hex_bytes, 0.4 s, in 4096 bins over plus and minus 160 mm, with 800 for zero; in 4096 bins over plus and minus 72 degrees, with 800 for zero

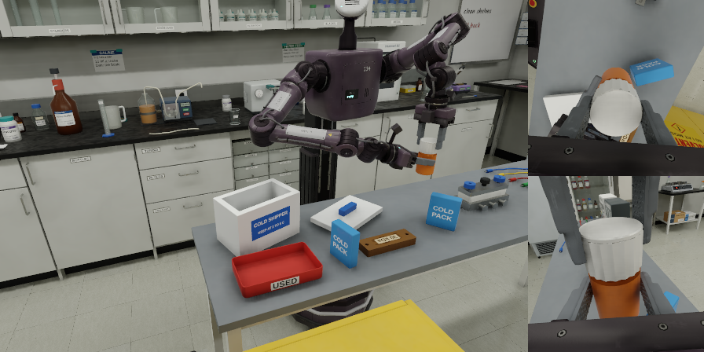R 532 410 1042, 97 23 12, 12 -1 -99, 54. L 536 353 1042, 1 100 0, 54 0 -84, 56. Base. Camera 629, -1 40 92, 100 3 0

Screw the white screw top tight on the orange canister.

80080080080080080097C7FC7F78237FF7FDA6C93A800800800
